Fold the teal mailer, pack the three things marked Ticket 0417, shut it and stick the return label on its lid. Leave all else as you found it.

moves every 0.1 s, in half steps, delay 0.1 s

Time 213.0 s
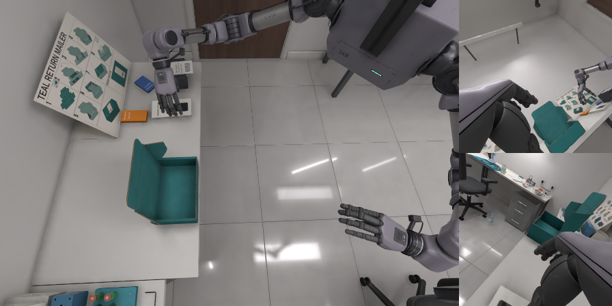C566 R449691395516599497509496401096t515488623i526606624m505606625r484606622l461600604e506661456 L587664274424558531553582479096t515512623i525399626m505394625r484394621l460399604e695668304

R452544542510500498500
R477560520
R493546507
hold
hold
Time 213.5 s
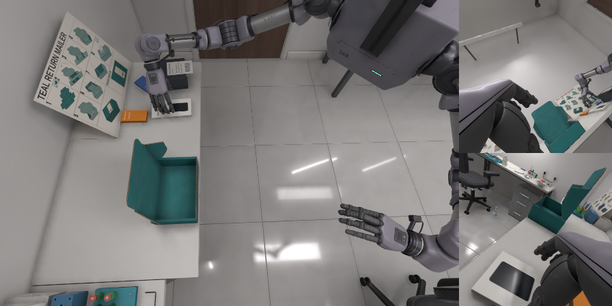C566 R442701401517598501509499400096t515488623i526606624m505606625r484606622l461600604e504661450 L588664274424558531554582479096t515512623i525399626m505394625r484394621l460399604e695668304

hold
R503518495
R505536491
R505540491500498500500
R503532493
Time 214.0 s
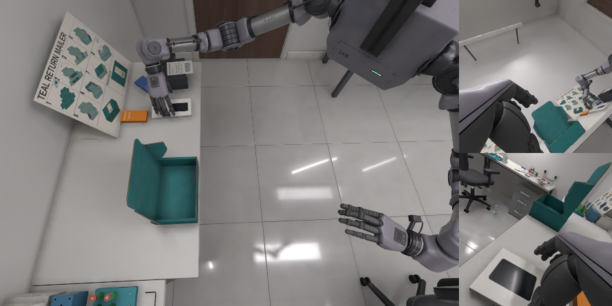C566 R442707400517599501510500400096t515488623i526606624m505606625r484606622l461600604e505663448 L588664274424558531553582479096t515512623i525399626m505394625r484394621l460399604e695668304

R499526496
R500524500
R500522500
R500520500
R500512500
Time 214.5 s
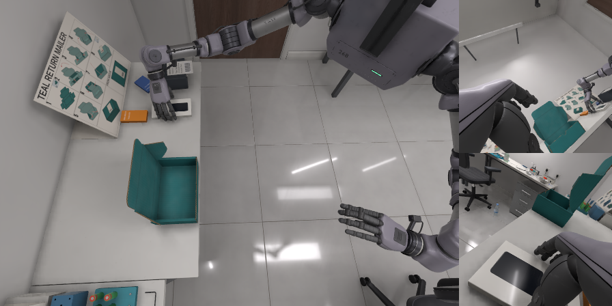C566 R442713399517599501510500401096t515488623i526606624m505606625r484606622l461600604e506664445 L588664274424558531553582479096t515512623i525399626m505394625r484394621l460399604e695668304

hold
hold
hold
Rt500506502i500498501m500498500r500498500l500498501
Rt500509501i499495501m500494500r500495500l501496502
Rt500508501i499492501m500491500r501492500l501496502
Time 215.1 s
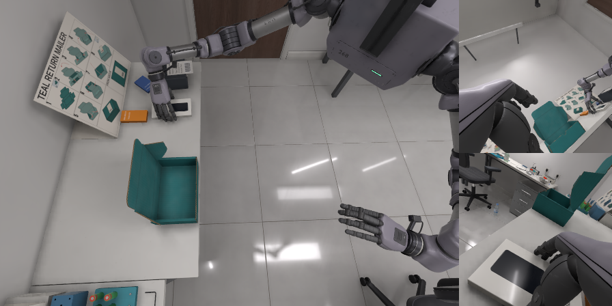C566 R442713399517599501510499401096t515493624i526603625m505605625r484604622l461598606e506664445 L587664274424558531553582479096t515512623i525399626m505394625r484394621l460399604e695668304

Rm500489500r501491500l501496502
Rt500499500i500495500m500494500r500496500l500499500
Rt500502500i500499500m500500501r500500499
Rt500521502i500492502m500497501r500499500l500499500
Rt501539499i499484502m500493500r500495501l500498501
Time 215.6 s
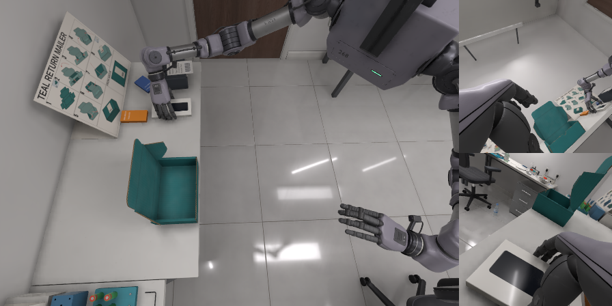C566 R442713399517599501510499401087t515496624i525597626m505598625r485598621l462594607e506664446 L587664274424558531553582479096t515512623i525399626m505394625r484394621l460399604e695668304

Rt502546497i498478502m500489500r500493501l500497501
Rt502543497m500489500l500497501
Rt502541497i498478501r500494501l500498501
Ri499479501l499501500
Rl499500500
Rt501540497i499479501l500497501
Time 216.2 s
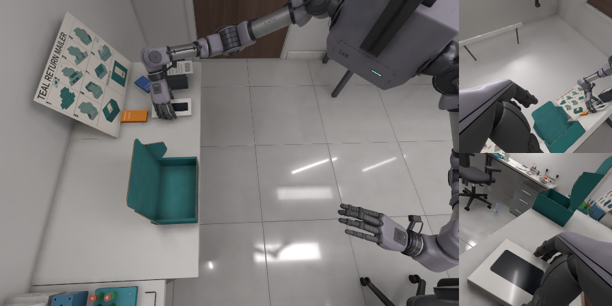C566 R442713399517599501510499401084t515498625i525597626m505598625r485598622l462595607e506664446 L587664274424558531553582479096t515512623i525399626m505394625r484394621l460399604e695668304

Ri499479501r500495500l500497501
Rt501539497i499479501l500497501
R502500500i499480501l500497501
R502490500502500498500i499480501r500494501l500497501
R500476500
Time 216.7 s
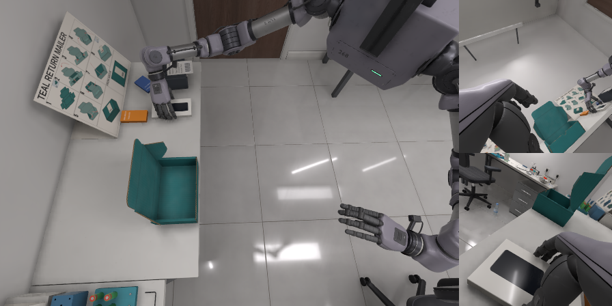C566 R443713399517599501510500401084t515498625i525597626m505597625r485597622l462592608e506664446 L587664274424558531553582479096t515512623i525399626m505394625r484394621l460399604e695669304

R500456498t501537498i499481501m500490500l499500500
R500440498r500494501l498504499
R504428489500506500500t502536498i499480501l498504498
R511426478500514500500i499481502r500495501l498500500
R522446462500524500500i499481502l498500500
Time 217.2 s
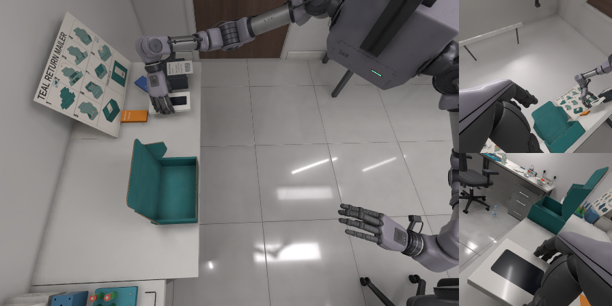C566 R444697397517599501506500400084t514499625i525597625m505598625r485598622l462593607e505662451 L587664274424558531553582479096t515512623i525399626m505394625r484394621l460399604e695668304

R532464448500532500500t503535499i499481502l498500500
R539478439498536498500t503536498i499480501l498500500
R539484437498536498500t503537498i499479502m500489500l498499500
R537486437498536500500t504538498l498499500
R537486437500538500500l497501499
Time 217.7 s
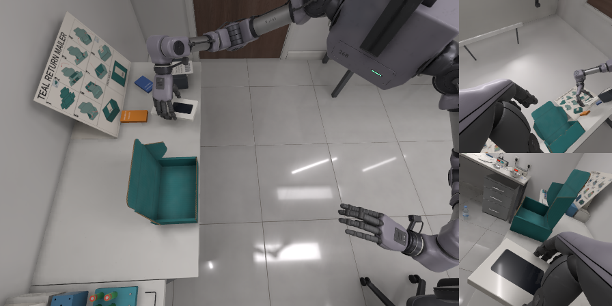C566 R453691382516599496474500403084t515499625i525598626m505598626r485598622l462593608e511669454 L587664274424558531553582479096t515512623i525399626m505394625r484394621l460399604e695668304

R537488437500536498500i499478501l498501500
R534490434500536500500t503539497i499478501m500488500l498500500
R532492432500536500500t503540497i499477501l498499500
R531492428498536500500i499478501l498499500
R528492425500536500500t502539497i499478501l498499500
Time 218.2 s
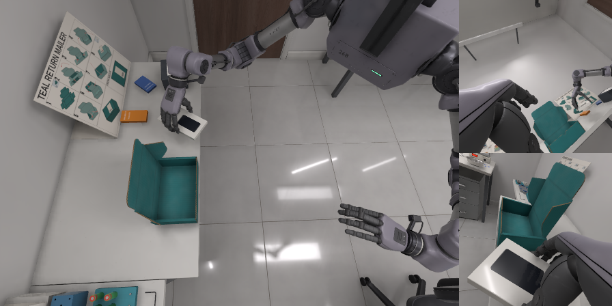C566 R462689364514598490443500418084t515499625i525597626m505598626r485598622l462594607e520681437 L587664274424558531554582479096t515512623i525399626m505394625r484394621l460399604e695669304

R526494423500536500500i499478501l498499500
R525496417500536500500i499479502m500489500l497499500
R523500415502536500500t503538498i499479502l497500500
R523500413502536502500t503537498i499479502l497500500
R521500416502536502500i499478501l500498501
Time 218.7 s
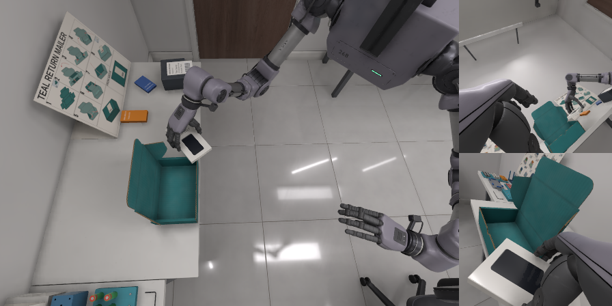C566 R468688343511598486419500441084t515499625i525598626m505598626r485598622l462594607e536685405 L588664274424558531554582479096t515512623i525399626m505394625r484394621l460399604e695668304

R516500412500536502500t503539497i499477501m500488500
R508502410500534500500
R494506412502528500500
R481508418502524502500
R470510426500522502500
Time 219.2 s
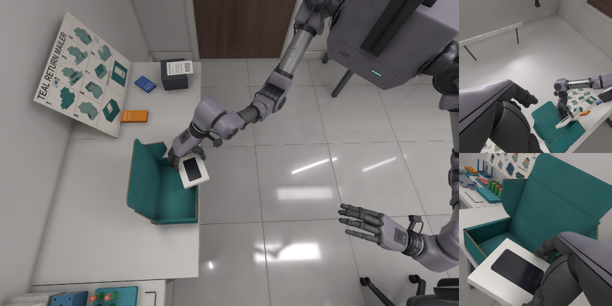C566 R468689320506598484406501467084t515499625i525597626m505598626r485598622l462592608e545676384 L588664274424558531553582479096t515512623i525399626m505394625r484394621l460399604e695668304

R464510427500520502500i499478501
R462510429500518502500
R465510433500516500500
R479506459498510500500
R492502487t502538498i499479502
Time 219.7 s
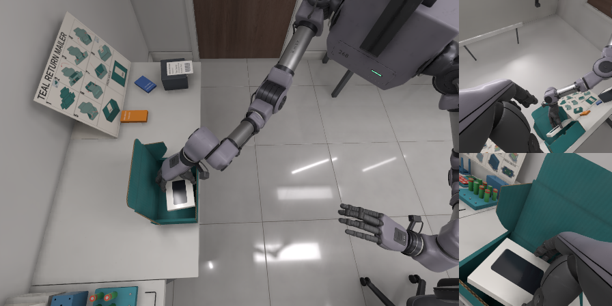C566 R460691303504598483402500482084t515499625i525597625m505598626r485598622l462592608e539660374 L587664273424558531553582479096t515512623i525399626m505394625r484394621l460399604e695668304

hold
hold
Rt502539497i499478501
Rt503540497i499477501l499500500
R498498500
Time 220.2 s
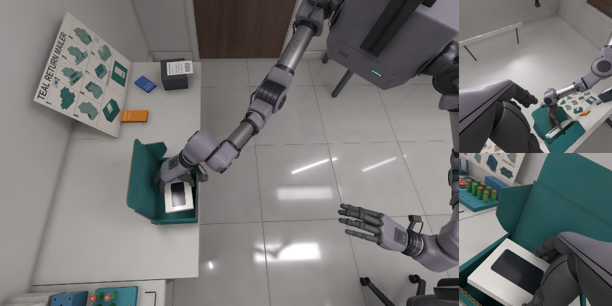C566 R460692303503598482402500482084t515499625i525597626m505598626r485598622l462593608e539660374 L587664274424558531553582479096t515512623i525399626m505394625r484394621l460399604e695668304

hold
R498498500
Rt503539497i499478501
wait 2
R488516500500512500500
R480534501500524500500t502538498i499478502m500489500r500496500l499500500
R482546501500520500500i499478502l499500500
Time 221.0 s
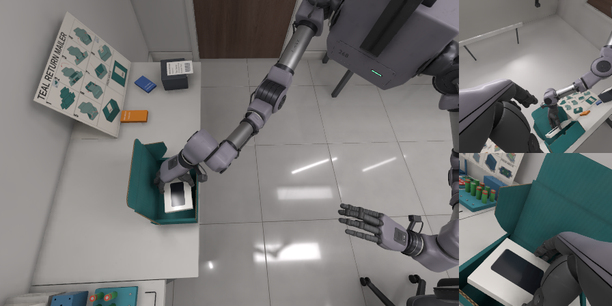C566 R458694304502598483401500488084t515499625i525597625m505598626r485598622l462593607e538658373 L588664274424558531553582479096t515512623i525399626m505394625r484394621l460399604e695668304

R490548500500510502500t503537498i499478502l499499500
R496554501t503539497i499477501r501494500l499499500
R500554500500502500500t503540497i499476501m500488500l499499500
R500544500
R500532500i499477501r501494501l499500501
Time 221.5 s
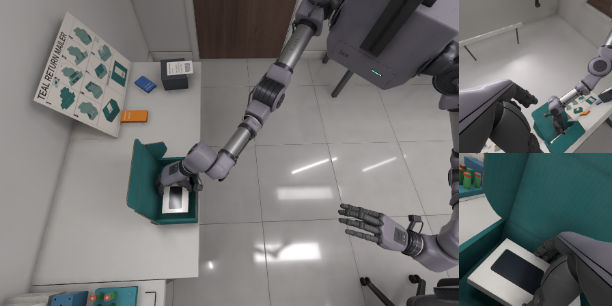C566 R456708304501599483400500496084t515499625i525597626m505598626r485598622l462593607e536656373 L588664274424558531553582479096t515512623i525399626m505394625r484394621l460399604e695668304

R500520498
R500516500i499477501l499499501
R498508500i499477501l499499500
Ri499477501l499499500
Ri499478501l499498501
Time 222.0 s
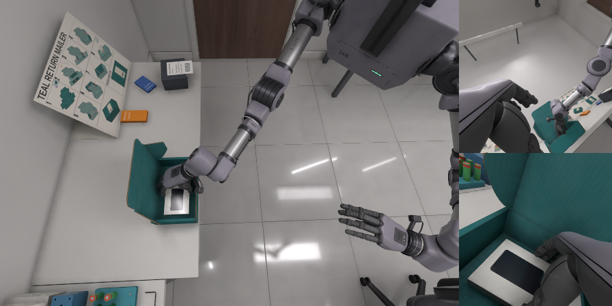C566 R456712304500599483400499496084t515499625i525597626m505598626r485598622l462592608e536655373 L588664274424558531553582479096t515512623i525399626m505394625r484394621l460399604e695668304

Rt502540497i499478501l499501500
R500498500500500500500i499478501l498500500
Ri499478501l499499500
Ri499478501l499498500
Ri499478501r501495500l498500500
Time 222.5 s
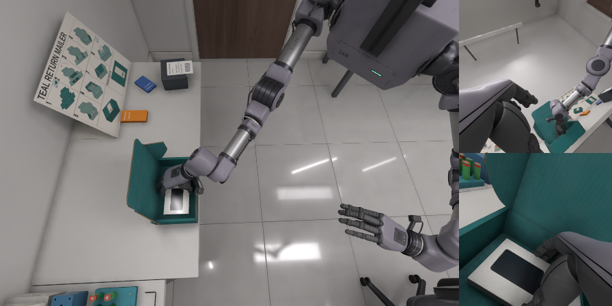C566 R456712304500599484400499496084t515499625i525597626m505598626r485598622l462593608e536655373 L587664274424558531553582479096t515512623i525399626m505394625r484394621l460399604e695669304

R500500500t502534499i499481502m500490500l499498501
Rt501514501i500492501m500496500r500498500l500499500
Rt500499500i500501500m500501500r500500501l500501500
Rr500501500
Ri500501500m500501500r500501500
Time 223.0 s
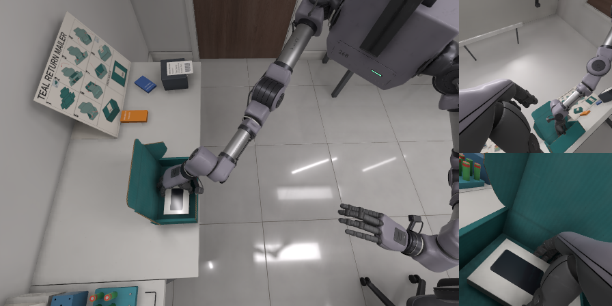C566 R456712304500599484400499496088t515496624i525599625m505599626r485599622l462592608e536655373 L587664274424558531553582479096t515512623i525399626m505394625r484394621l460399604e695668304

Rt500501500i500501500m500501500r500501500l499502499
Rt500499500i500502500m500502500r500502500l499504498
Rt500495500i500504500m500505500r500504500l499505498
Rt500494499m500504500
Rl498508496
Rt500499500r500501500
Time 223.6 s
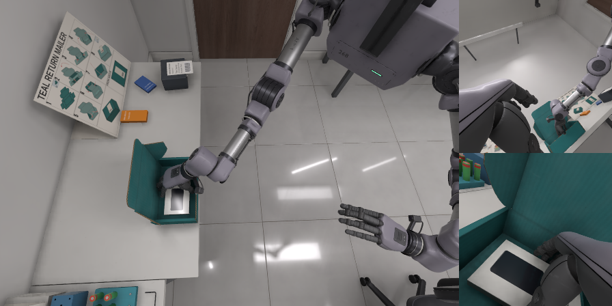C566 R456712304500599483400499496096t515490624i526604625m505604626r484603622l461598605e536656373 L587664274424558531553582479096t515512623i525399626m505394625r484394621l460399604e695668304

Rl499503498
hold
R500490500498500498500l500501500
R500478500
R500458500
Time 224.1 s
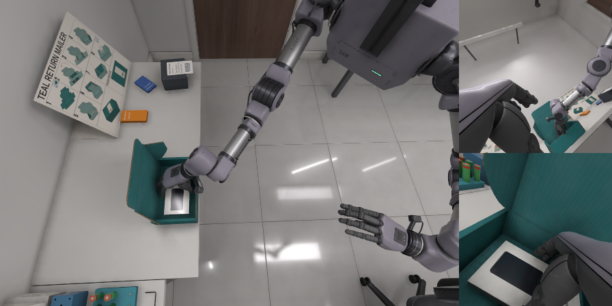C566 R456710304501598482400500496096t515490624i526604625m505604626r484604622l461600604e536657373 L587664274424558531553582479096t515512623i525399626m505394625r484394621l460399604e695668304

R504438499
R509424503
R514418510502496500500
R525432532505490503500
R537460557507484505500
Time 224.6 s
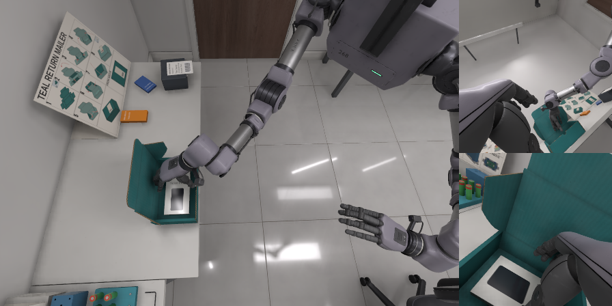C566 R459691306500599483400498493096t515490624i526604625m505604626r484604622l461601604e540661374 L587664274424558531553582479096t515512623i525399626m505394625r484394621l460399604e695668304

R547484576507478507500
R546490582507476507500
R536494587509472509500
R523496592511468508500
R504498590512464510500
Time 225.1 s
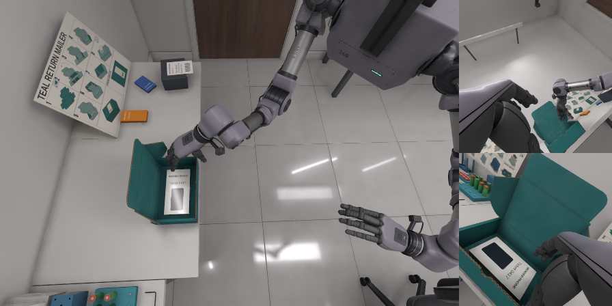C566 R469688328495599489405492469096t515490624i526604625m505604626r484604622l461601604e550680387 L588664274424558531554582479096t515512623i525399626m505394625r484394621l460399604e695668304

R489498585512464510500
R481500584512464510500
R479500582512464510500
R478502580512464510500
R476500579512464510500
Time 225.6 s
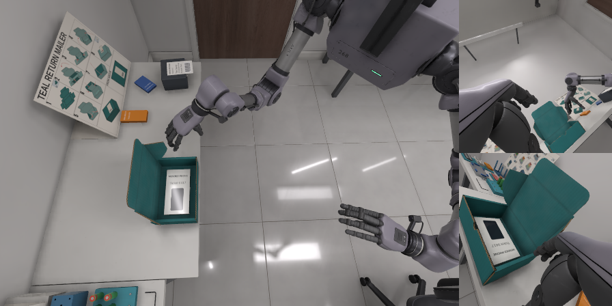C566 R465688350487599497422488439096t515490624i526604625m505604626r484604622l461601604e542689407 L588664274424558531553582479096t515512623i525399626m505394625r484394621l460399604e695668304

R468500576512464510500
R459502571510464511500
R446504565510464511500
R434504557510466511500
R419504550510466511500
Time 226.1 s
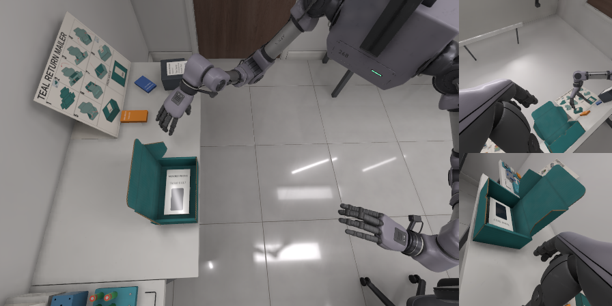C566 R453689369477597501447489416096t515490624i526604625m505604626r484604622l461601604e526686435 L588664274424558531553582479096t515512623i525399626m505394625r484394621l460399604e695668304

R406506547510464511500
R402506544508466511500
R400508544508466513500
R399508542508466513500
R399508541510466513500
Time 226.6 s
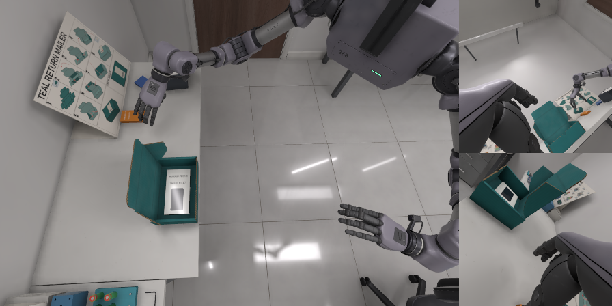C566 R427690381467594501478493403096t515490624i526604625m505604626r484604622l461601604e511672443 L588664274424558531553582479096t515512623i525399626m505394625r484394621l460399604e695668304

R401508540510466513500
R407512539510468511500
R430532531508474509500
R460556517505484505500
R485552506503494504500
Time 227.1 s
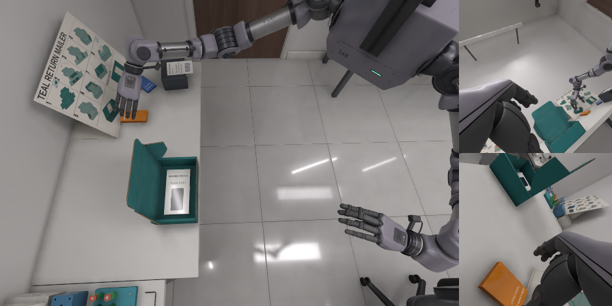C566 R406697389460592498504499400096t515490624i526604625m505604626r484604622l461601604e500655431 L587664274424558531553582479096t515512623i525399626m505394625r484394621l460399604e695668304

R498526500
hold
hold
hold
hold
hold
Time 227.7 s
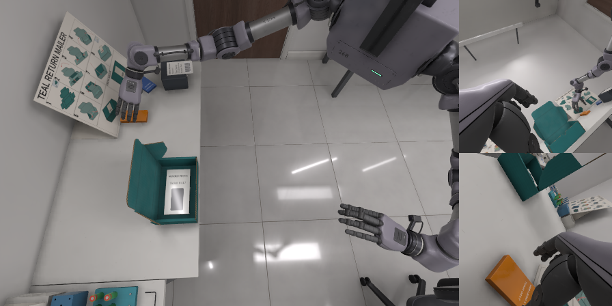C566 R406700389459591498504500400096t515490624i526604625m505604626r484604622l461601604e500655430 L588664274424558531553582479096t515512623i525399626m505394625r484394621l460399604e695668304

R502500500
hold
hold
hold
R504518499t500503501i500497501m500499500r500498500
R508534497t500506501i499495501m500495500r500495500l501497501
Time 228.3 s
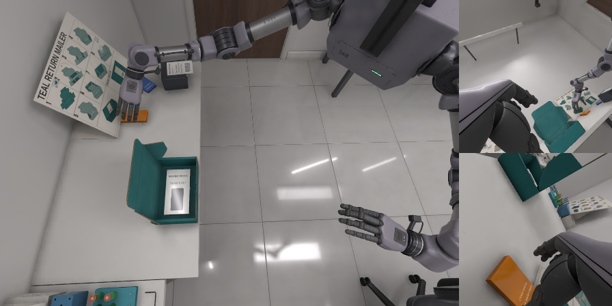C566 R406701389459591498504500400096t515491624i526604625m505604626r484604622l461601604e501656431 L587664274424558531553582479096t515512623i525399626m505394625r484394621l460399604e695668304

R510540496m500492499l501495503
R508534499m500496500r500496500l501494503
R502528500t500502499i500498499m500496500r500495500l501495502
R500524500t500503499i500497499m500497500l500499500
R500520500r500497500l500499500
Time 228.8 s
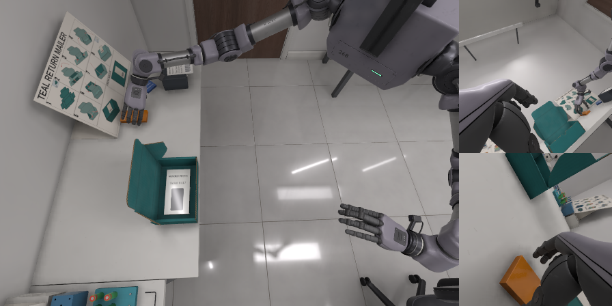C566 R407710389459591498504500400084t515498625i525597626m505596625r485596622l462593607e502658430 L587664274424558531553582479096t515512623i525399626m505394625r484394621l460399604e695668304

R502520500t500504500i500499500
Rt500501500i500498500m500499500l500499501
R500504498
hold
hold
